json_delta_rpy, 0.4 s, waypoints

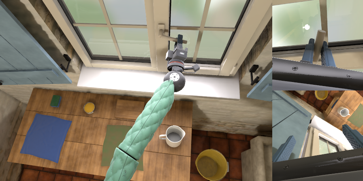R 523 -492 1869, 0 0 -100, 0 100 0, 110. L 945 -341 1641, 69 -72 2, 25 22 -94, 17. Camera 529 90 2428, 39 -16 -91, -60 -79 -12

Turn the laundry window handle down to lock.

{"right": {"position": {"x": 2.2, "y": 0.0, "z": -0.4}, "rotation": {"roll": -0.1, "pitch": 0.1, "yaw": 0.0}}, "left": {"position": {"x": 26.7, "y": 16.2, "z": -43.2}, "rotation": {"roll": 20.3, "pitch": -18.6, "yaw": -2.8}, "grip": 0.00}}
